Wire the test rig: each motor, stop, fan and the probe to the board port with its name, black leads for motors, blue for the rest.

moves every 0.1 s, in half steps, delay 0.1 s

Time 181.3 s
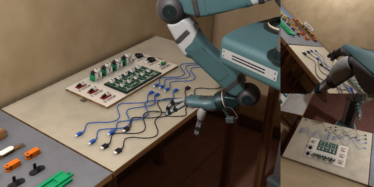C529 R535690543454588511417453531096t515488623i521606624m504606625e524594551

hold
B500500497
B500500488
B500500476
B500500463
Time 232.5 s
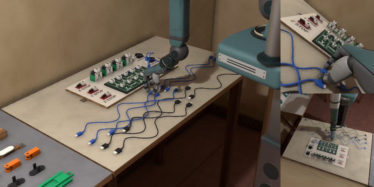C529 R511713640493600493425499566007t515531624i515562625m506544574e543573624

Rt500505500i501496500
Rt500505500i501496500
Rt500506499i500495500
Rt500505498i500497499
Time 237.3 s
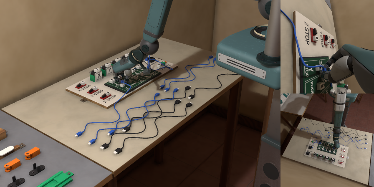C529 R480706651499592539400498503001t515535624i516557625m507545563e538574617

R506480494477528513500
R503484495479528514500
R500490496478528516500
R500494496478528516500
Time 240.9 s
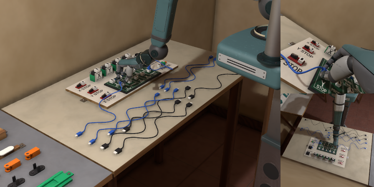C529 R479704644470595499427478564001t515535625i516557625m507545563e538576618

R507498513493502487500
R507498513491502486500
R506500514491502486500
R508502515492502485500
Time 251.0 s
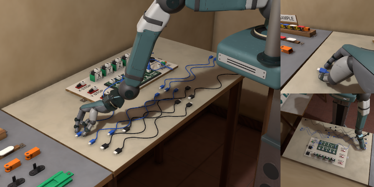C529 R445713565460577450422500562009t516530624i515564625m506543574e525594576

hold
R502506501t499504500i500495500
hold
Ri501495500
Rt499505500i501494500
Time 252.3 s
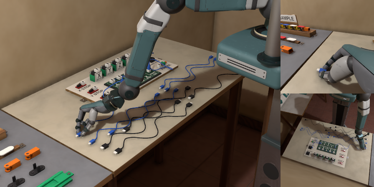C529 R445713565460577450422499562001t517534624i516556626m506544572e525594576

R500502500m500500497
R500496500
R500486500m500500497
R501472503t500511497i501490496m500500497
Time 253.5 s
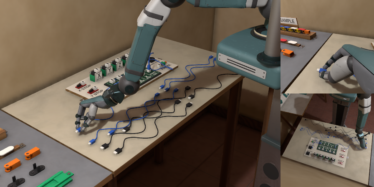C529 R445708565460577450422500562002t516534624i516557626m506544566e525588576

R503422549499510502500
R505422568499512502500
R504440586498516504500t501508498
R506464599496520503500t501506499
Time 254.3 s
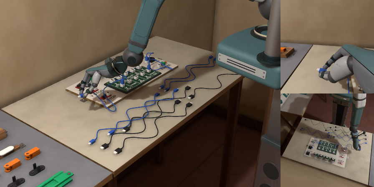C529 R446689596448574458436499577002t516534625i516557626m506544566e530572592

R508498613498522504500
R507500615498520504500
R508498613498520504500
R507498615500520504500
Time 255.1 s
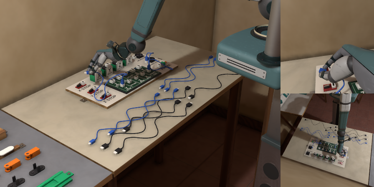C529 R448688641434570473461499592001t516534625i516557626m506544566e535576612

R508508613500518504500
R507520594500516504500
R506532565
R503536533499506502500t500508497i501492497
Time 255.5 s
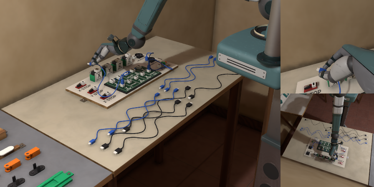C529 R449689663429568481473499596001t517534625i516557626m506544566e538583621

R497532514500502500500t500506498i501494498
R495526504
R496522500
R496518500
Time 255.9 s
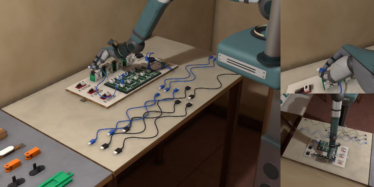C529 R448696667429568482475499597001t517534624i516557626m506544566e538590623

R498516499
R501518498500500500500t499507498i500493498
R503516499t499509498i501492498m500500499
R503512499t498510497i501490496m500501498
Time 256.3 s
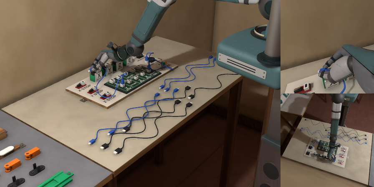C529 R448699667428568482475498597001t518534624i516557626m506544566e537594623

Rt498511497i502489496
R502502501t498512496i502488495m500501498
R503490499t498513496i502487496
R502472496501498498500
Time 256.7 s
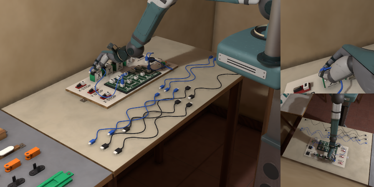C529 R448699667428567482475498597001t518534624i516556625m506545564e537594623

R502450492504496497500
R502446483508492493500t499509498i501490497
R505462469514484487500t499506499i501493498
R508482459518480483500m500499502
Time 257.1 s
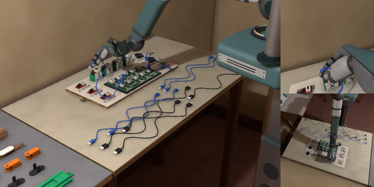C529 R448692665430570482472496596002t516534624i516557626m506545563e538586622

R508492455519476481500t500508498
R509496453519476481500i501492498m500499502
R509498453520476484500
R510498456520476484500
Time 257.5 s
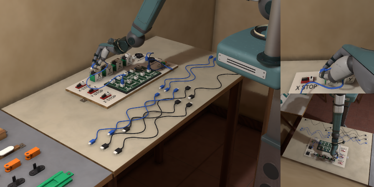C529 R451690657443580482457489589002t516534625i516557626m506544565e538579619

R509502457520476484500
R507512461520476484500
R505532464520476484500
R503546472518478487500
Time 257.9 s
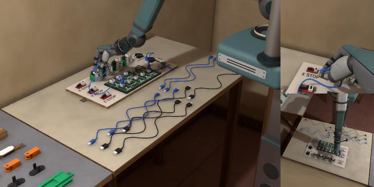C529 R453691649455588486440482578002t516534625i516557626m506544565e537575615

R500556484516482491500
R498546495512488495500
R499526497
hold
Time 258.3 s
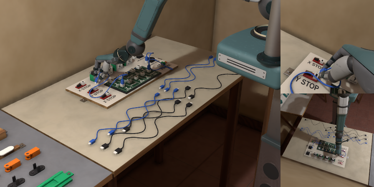C529 R454701645463593492430478568002t516534625i516557626m506544565e535582615

hold
hold
R496502498t500509498i501491497m500500501
R495506497
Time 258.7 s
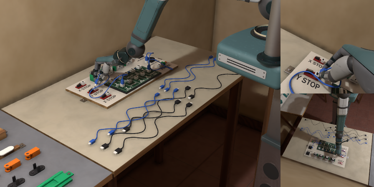C529 R454702645463593492429478567002t516534625i516557626m506544565e534583614

R495510497
R498510499t500510497m500500499
R502508501
R503504504
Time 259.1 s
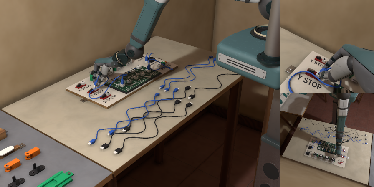C529 R453703645463593491429478567001t516534625i516557626m506544565e534585614

R503504506t500511497i502489497
R503504506t500512497i502487496m500501499
R507504499t501513496i503486495
R510506494t501515495i503484494m500501498
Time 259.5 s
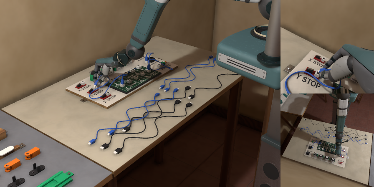C529 R454704645463593492429478567001t515535625i516557627m506545564e534585615

R501504498t501516495i503483494
R494502503t500517494
R496502498
R504504493i502483493
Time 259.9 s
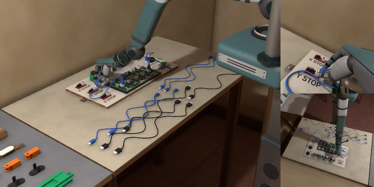C529 R454704645463593492429478567001t515535625i517557627m506545563e534585615

R499504497
R492504502t501515495
R496504498
R504506493
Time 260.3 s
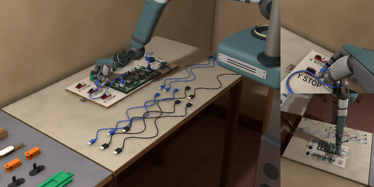C529 R454704645463593492429478567001t515535625i516557626m506545563e534585615

R501506494
R496506498499498497500
R492504498498498492500
R490504497494498486500
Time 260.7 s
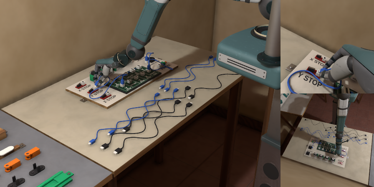C529 R454704644464593491429479567001t515535625i516557626m506545563e534585614

R489504494492500482500
R488504493490500481500
R488506493490500481500
R489508492491500484500
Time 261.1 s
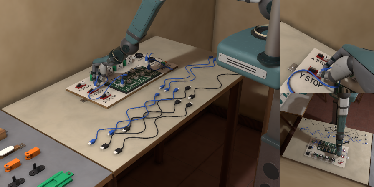C529 R452704644475596486427491568001t515535625i516557626m506545563e534584614

R491508491488508493500
R496510491486514504500
R497510494495504502500
R497510496506492494500
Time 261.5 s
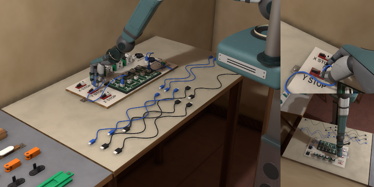C529 R451704642477595480431498572001t514535625i516557626m506545563e533585613

R498510499506492494500
R499512502498502499500
hold
hold
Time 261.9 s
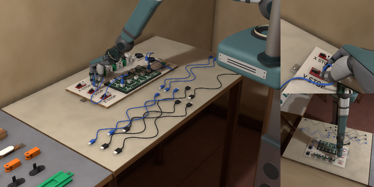C529 R451704643479596481429499570001t515535625i516556626m506545563e533585613

R501512498500500500500
hold
hold
R502512501501498498500t503521493i504479492m500500501
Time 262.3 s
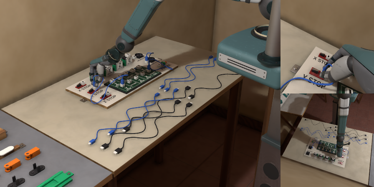C529 R451704643479596481429498570001t515535625i516556626m506545563e533585613

R504512502502496496500t504533485i506467483m500499501
R504514502503494495500t506543476i509459473
R502516501503494495500i509458473
R503518499498500499500
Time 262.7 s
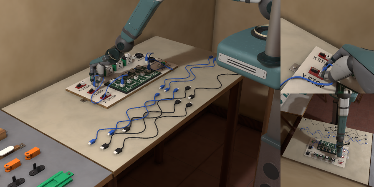C529 R451705643481596482427498568000t515535625i516555626m506545563e533586614

R503520499495508504500m500501499
R504518497499502502500
R503518499505492496500
R501522498503494495500
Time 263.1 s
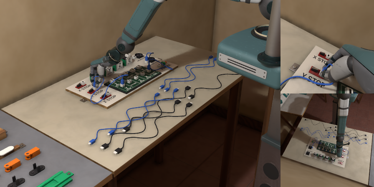C529 R451706643479596482428497569000t515536624i516556626m506545563e533587614

R504524497498502499500
hold
hold
R500514500500498496500t506542477i509458473
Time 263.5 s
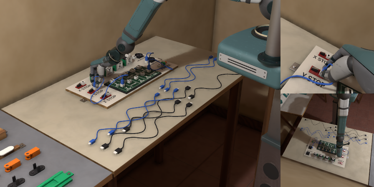C529 R451706643479596482428497569000t515536624i516556626m506546563e533587614

R499504502501496494500t504531485i506468482m500500502
R499498502t501509496i501491495m500498507
R500492500t500493500i499509499m500499507
R500476500t501491500i499512500m500499509
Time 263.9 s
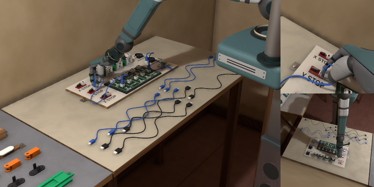C529 R451705643482597482426499568001t515535624i516557626m507544567e533586614

R500456500t500490500i499512500
R504438497t500494500i499507500m500499504
R506426492t500498500i500501500
R513410480499500502500t500501500
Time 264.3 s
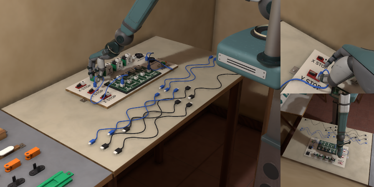C529 R451696643482597482426499568015t515526624i515568625m507544574e535579613

R524408463498500504500
R542430438495500504500
R556462416493500505500
R562490404493500505500
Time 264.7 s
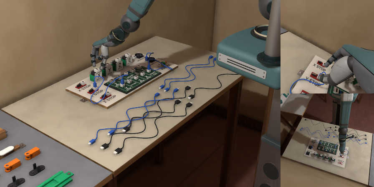C529 R458680634479596480427498568014t515527624i515567626m507543574e540562609

R564508401492498507500
R564524401492498507500
R562534404492496507500
R561546406493496505500
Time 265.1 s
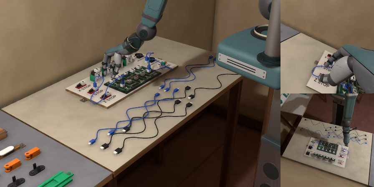C529 R471682614474593475426497567013t515527624i515567626m507543574e542554601

R560552409491494504500
R558556408491494504500
R557558410490494506500
R556560412490492506500
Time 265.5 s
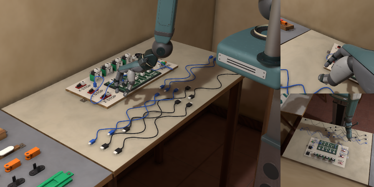C529 R483692596472591469423498564013t515527624i515567626m507543574e537558595

R553562417491492504500
R547558430494492503500
R535548446494494503500
R519526469
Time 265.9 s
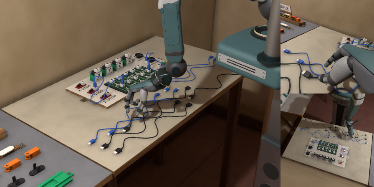C529 R493704581471588463420499560013t515527624i515567626m507543574e530570587

R507510488
hold
hold
R494500494496502503500
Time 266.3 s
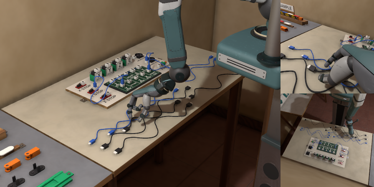C529 R495706578470587461420499560013t515527624i515567626m507543574e529574584

R486504488493504505500
R481508485491506509500
R477512483491506509500
R482516483493502505500
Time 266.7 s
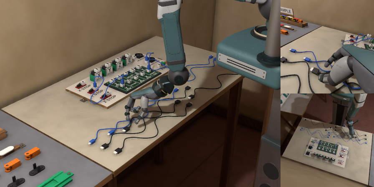C529 R492707576466584458422499562013t515527624i515567626m507543574e528577583

R487522486496500503500
R489524487
R490522488499498502500
R493516492500498500500
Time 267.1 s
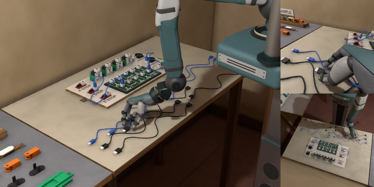C529 R488712573464582455422499562013t515527624i515567626m507543574e527582581

R499510497
R500506500
hold
Ri499500500
hold
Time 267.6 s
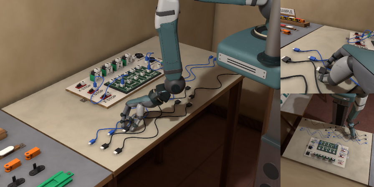C529 R488713572464582455421499562013t516527624i515567625m507543574e526584580

hold
Rt500504500i500495500
hold
Rt499505500
Rt499504500i500499500
Rt500504500
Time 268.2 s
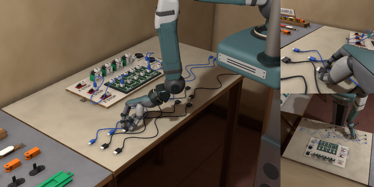C529 R488713572464582455421499562009t516530624i515565626m507543574e526584580

Rt500504500
Rt499504500
Rt499504500
Rt499505500
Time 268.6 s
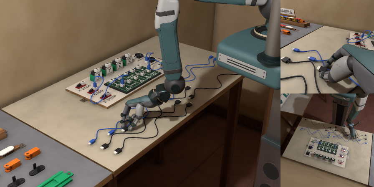C529 R488713572464582455421499562005t516534625i516565626m507543574e526584580

Rt499503499i500495499
Rt500507497i501490497m500500498
Rt500512496i502485496m500500497
Rm500500497
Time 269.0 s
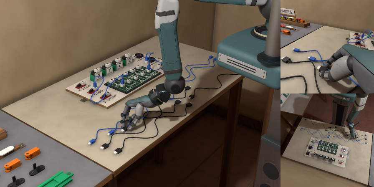C529 R488713572464582455421499562003t516536624i515565626m507543574e526584580

Rm500500497
R504502497m500500497
R504496497m500500497
R503486499m500500497
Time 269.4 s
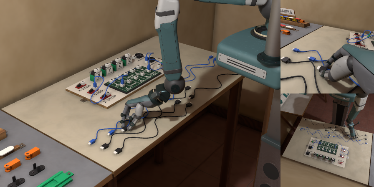C529 R488713572464582455421499562002t516537624i516564626m507543570e526584580

R501472498t500509497i501488497m500500497
R500470500t500506498i500492498m500500497
Rt500505498i500493498
R500496500m500501499
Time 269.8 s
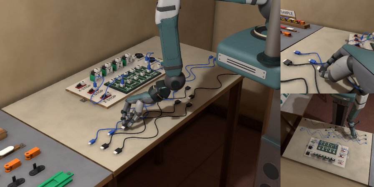C529 R488709572464582455421499562002t515536625i515563626m507543566e527580580

hold
hold
R503486524500506500500
R505470550500512500500
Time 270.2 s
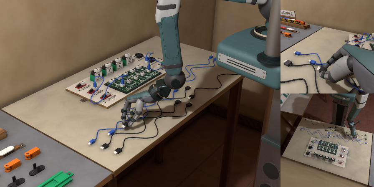C529 R488708572464582455421499562003t515535624i515563625m507544565e527579580

R507454576502516501500
R506446591503520499500
R508442600501522498500
R507442601501522498500
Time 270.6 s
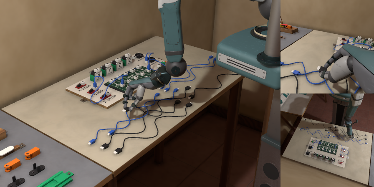C529 R489698588459583461430499571003t515535624i515563625m507544565e530571589

R509442602503522499500t501508498i501493498
R508444604503522499500t501507498
R510448605501522498500i501494499
R508454608501522498500
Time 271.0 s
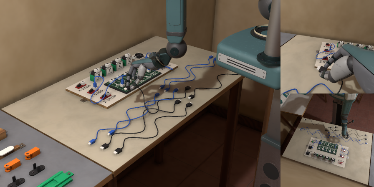C529 R490687609454583468441499581003t515535624i515563625m507544565e538559601

R509468611503522499500i501493498
R509478616503522499500t500506499i501493498
R510488617501522498500
R510494618501522498500t500507498
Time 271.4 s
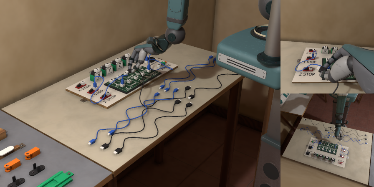C529 R492681631451584477455499589003t515535625i515563626m507544565e546553611

R511496619501520498500t501507498
R511496619504520497500i501493498
R511496619504518497500t501509498i501491498m500500499
R511496619501518498500t501510497
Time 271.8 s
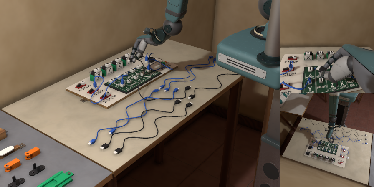C529 R493680655449585484468498595003t515535625i515563626m507544565e552553620

R512498618501518498500t501511497i502489497m500501498
R512500618501516498500t501512496i502488496
R511518612501514498500i502487496
R510542600501512498500
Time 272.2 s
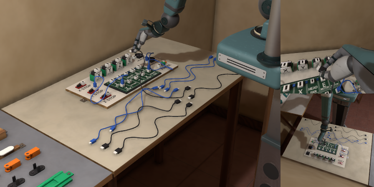C529 R494680679449586491479498598003t516536625i515563626m507545563e556556629

R507574572503508499500
R506594540
R507588517502502501500
R504564509
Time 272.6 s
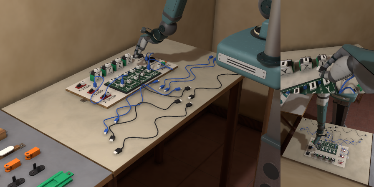C529 R495695691450586494484498599003t516536625i515563626m507545563e556571638

R504534505t500510497i502489497m500500499
R504512502500500500500t500507498i501493498
Rt500506498i501494498m500499501
Rm500499502
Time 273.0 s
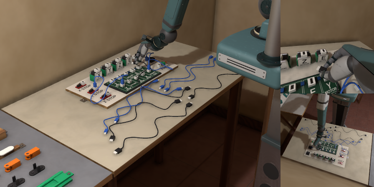C529 R496701692449586494485498599003t515536625i515563626m507545562e555579640

Rm500499503
hold
hold
hold
